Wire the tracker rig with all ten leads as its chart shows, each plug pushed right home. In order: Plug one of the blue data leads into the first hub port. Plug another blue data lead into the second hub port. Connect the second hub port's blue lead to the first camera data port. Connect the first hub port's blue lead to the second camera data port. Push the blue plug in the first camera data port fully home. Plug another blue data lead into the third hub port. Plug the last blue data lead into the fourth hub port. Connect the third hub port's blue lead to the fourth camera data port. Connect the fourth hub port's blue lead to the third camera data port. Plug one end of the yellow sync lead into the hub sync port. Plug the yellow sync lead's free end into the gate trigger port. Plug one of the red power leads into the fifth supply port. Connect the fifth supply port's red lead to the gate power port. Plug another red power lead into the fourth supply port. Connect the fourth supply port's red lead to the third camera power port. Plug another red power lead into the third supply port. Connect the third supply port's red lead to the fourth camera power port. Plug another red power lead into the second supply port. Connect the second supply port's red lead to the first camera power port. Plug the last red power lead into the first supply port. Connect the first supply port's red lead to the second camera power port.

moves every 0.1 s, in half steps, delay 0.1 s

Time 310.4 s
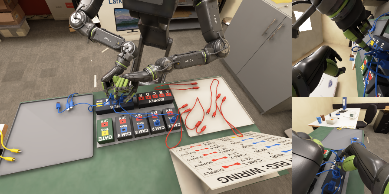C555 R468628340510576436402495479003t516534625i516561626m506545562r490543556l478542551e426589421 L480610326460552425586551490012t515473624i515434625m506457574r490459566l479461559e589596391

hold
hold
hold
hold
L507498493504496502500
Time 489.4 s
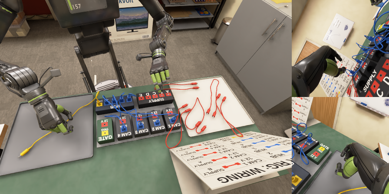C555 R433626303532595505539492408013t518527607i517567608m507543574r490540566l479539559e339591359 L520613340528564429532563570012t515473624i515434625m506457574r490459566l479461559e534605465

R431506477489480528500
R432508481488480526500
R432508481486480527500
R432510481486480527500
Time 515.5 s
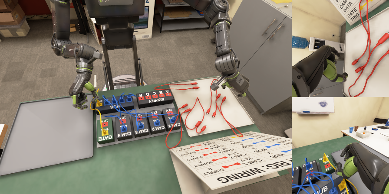C555 R449620322539577449442478422012t517528606i517566608m506544574r490540566l479539560e391619414 L618635356530588537423500563044t515494620i515413621m506457575r490460566l479461560e586571427

L497522480524500478500
L497522480526500477500
L498522482524500478500
L498522485522502482500
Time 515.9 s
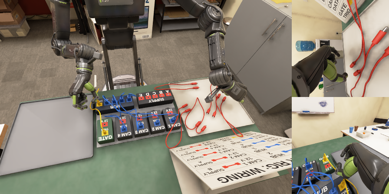C555 R449620322539577449442478422012t517528606i517566608m506544574r490540566l479539560e391619414 L619641352543574553422500563044t515494620i515413621m506457575r490460566l479461560e574576412

L497524492513502487500
L496524498506500491500
L493520507
L486514511
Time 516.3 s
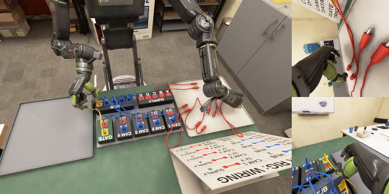C555 R449620322539577450442478422012t517528606i517566608m506544574r490540566l479539560e391619414 L619645350548565559423500563044t515494620i515413621m506457575r490460566l479461560e565579406

L480506517
L476500522t499500500
L476500522
L478500518
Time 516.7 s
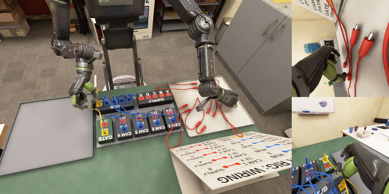C555 R449620322539577449442478422012t517528606i517566608m506544574r490540566l479539560e391619414 L615647353549564559423501564041t512491620i515413621m506457575r490460566l479461560e568580410

L489498509t503502500
L502496499t502501500
L506496494
L506496494
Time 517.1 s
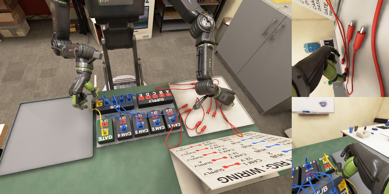C555 R449620322539577450442478422012t517528606i517566608m506544574r490540566l479539560e391619414 L613648355549564559423500563044t515494620i515413621m506457575r490460566l479461560e569581411

L503496498
hold
hold
Lt500499499i500501498
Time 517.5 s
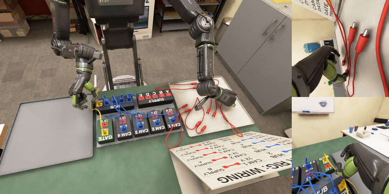C555 R449620322539577449442478422012t517528606i517566608m506544574r490540566l479539560e391619414 L614648354549564559423500563044t515494620i515413621m506457575r490460566l479461560e569581410

L498498501t500493492i501512486
Lt501488486
Lt501489488i501510490
Lt501491493i501508498
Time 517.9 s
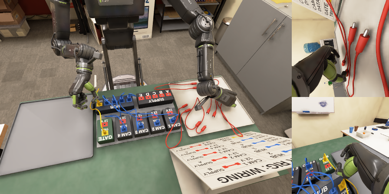C555 R449620322539577449442478422012t517528606i517566608m506544574r490540566l479539560e391619414 L614648354549564559423500563032t516487613i516424610m506457575r490460566l479461560e569581410

Lt501494498i501505500
Lt500497499i500505500
Li500503500
Lt500499500
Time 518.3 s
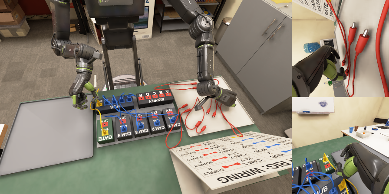C555 R449620322539577450442478422012t517528606i517566608m506544574r490540566l479539560e391619414 L614648354549564559423500563018t517478606i517432608m506457575r490460566l479461560e569581410

Lt500497500
Lt501496501
Lt500498499i500504498m500500499r500500499l500500499
Lt501492497i502510496m500500497r500500497l500500497
Lt500498499i500503499m500500499r500500499l500500499
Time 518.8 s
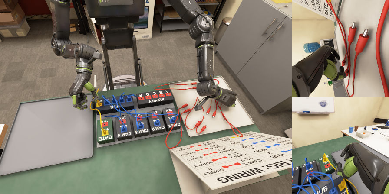C555 R449620322539577450442478422012t517528606i517566608m506544574r490540566l479539560e391619414 L614648354549564559423500563014t517474607i517433608m506457574r490460566l479461560e569581410

Lt500500501i499497501m500500501r500500501l500500501
Li499494502
hold
hold
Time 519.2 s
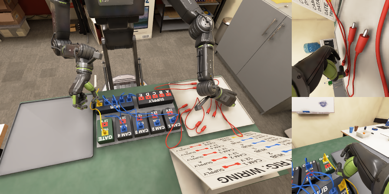C555 R449620322539577450442478422012t517528606i517566608m506544574r490540566l479539560e391619414 L614648354549564559423500563012t517472606i517434607m506457574r490460566l478461559e569581410

L499498503
L500500504
L503502508
L505506509
